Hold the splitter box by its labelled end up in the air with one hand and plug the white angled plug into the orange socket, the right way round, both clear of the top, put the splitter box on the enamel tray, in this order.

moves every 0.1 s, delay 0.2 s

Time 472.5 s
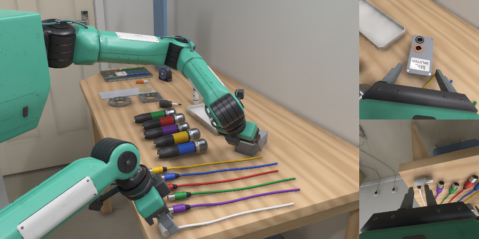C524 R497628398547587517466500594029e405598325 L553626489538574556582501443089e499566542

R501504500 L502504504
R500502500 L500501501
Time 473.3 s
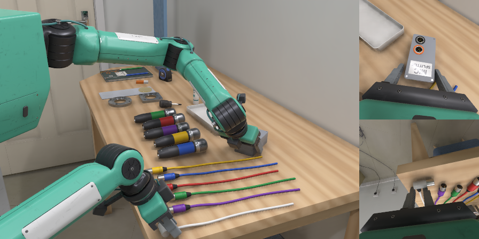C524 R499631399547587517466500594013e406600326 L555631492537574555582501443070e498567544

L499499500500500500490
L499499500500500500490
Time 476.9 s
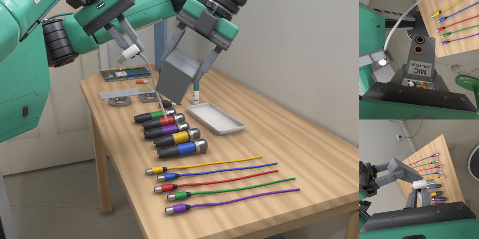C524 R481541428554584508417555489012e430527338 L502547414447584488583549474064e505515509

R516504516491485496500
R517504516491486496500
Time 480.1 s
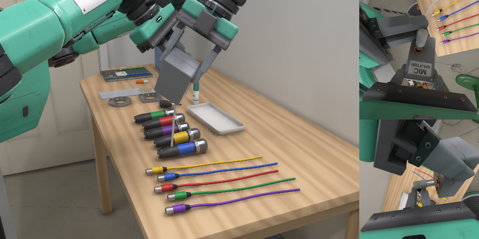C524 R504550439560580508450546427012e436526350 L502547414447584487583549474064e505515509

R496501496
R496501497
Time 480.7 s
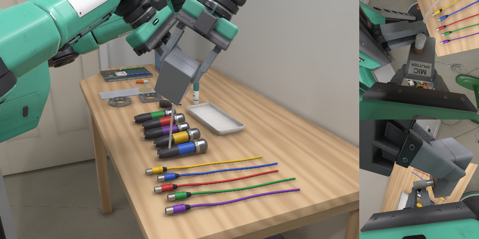C524 R503551437560580508449545427012e435526348 L502547414447584487583549474064e505515509

hold
hold
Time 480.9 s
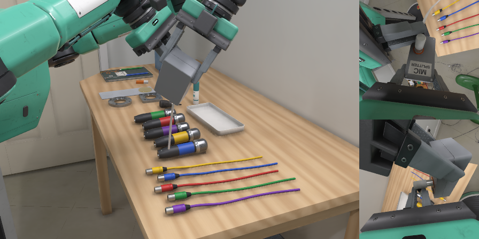C524 R503551437560580508450545427012e435526348 L502547414447584487583549474064e505515509

hold
R498499499
R497500498
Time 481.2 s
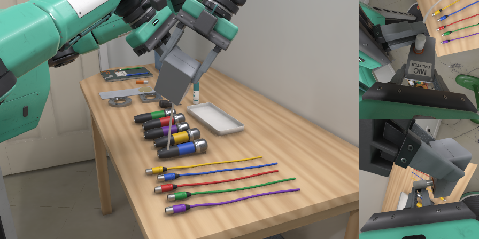C524 R503551437560580508449545427012e435526348 L502547414447584487583549474064e505515509

R496501497
R496501496
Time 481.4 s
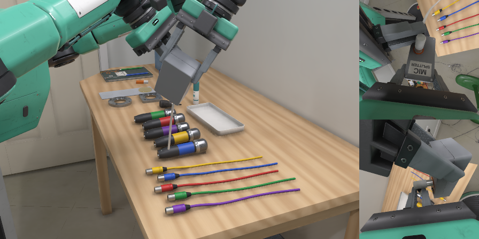C524 R503551437560580508449545427012e435526348 L502547414447584487583549474064e505515509

R496501497
R497501497 L499497501501500500500
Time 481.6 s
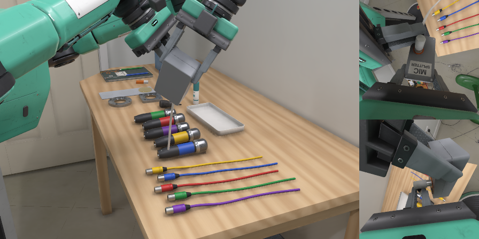C524 R502551437560580508450545427012e435527347 L502547414447584487583549474064e505515509

R498500499 L499497501
R499499500
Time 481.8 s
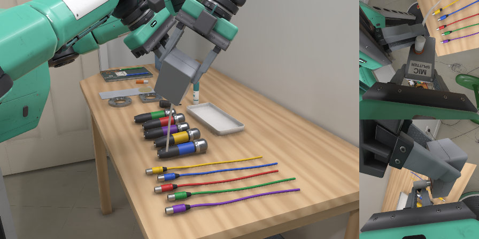C524 R502552436560580508450546427012e435527347 L501547413447584486583549474064e505515509

hold
hold
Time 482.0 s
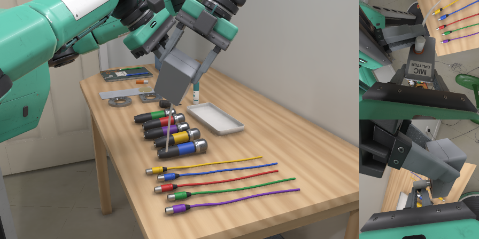C524 R502552436560580508450546427012e434527347 L502547413447584486583549474064e505515509

hold
R498499500500500500510
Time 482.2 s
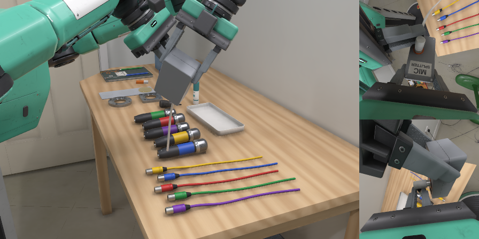C524 R502552436560580508449545427012e435527347 L502547414447584487583549474064e505515509

R498499500500500500508
hold
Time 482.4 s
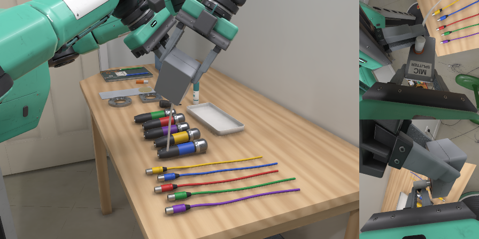C524 R502552436560580508449545427012e435527347 L502547414447584487583549474064e505515509

R495495499
R492490498
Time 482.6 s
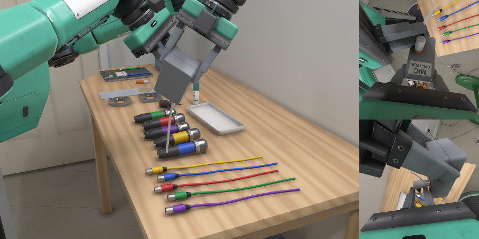C524 R502552436560580508449545427020e435527347 L502547414447584487583549474064e505515509

R488485498
R484481498500500500508
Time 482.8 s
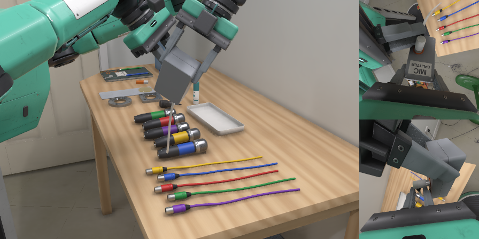C524 R501551436560580508449545427020e434526347 L502547414447584487583549474064e505515509

R484482497499501498500
R487487496498502496532
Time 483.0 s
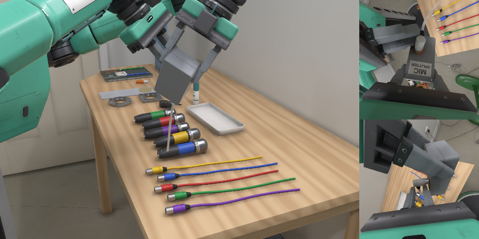C524 R500549436560580508449545427020e434525346 L502547414447584487583549474064e505515509

R490494494495504493500
R492500491492507489531
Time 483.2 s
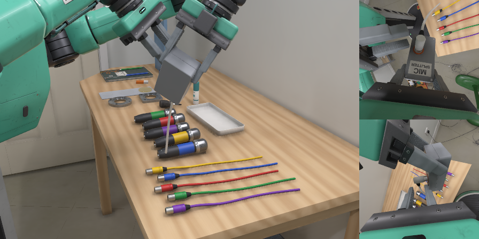C524 R497545435560579508449545427028e432522345 L502547414447584487583549474064e505515509

R493504490491508487500e498492502
R494504491492508487528e499494503
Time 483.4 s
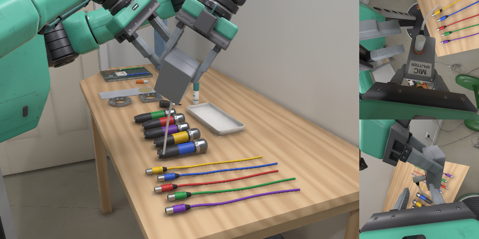C524 R494543434565576503450546427053e431519345 L502547414447584487583549474064e505515509

R495504491492507488500e500494505
R497505491492506490500e501495505
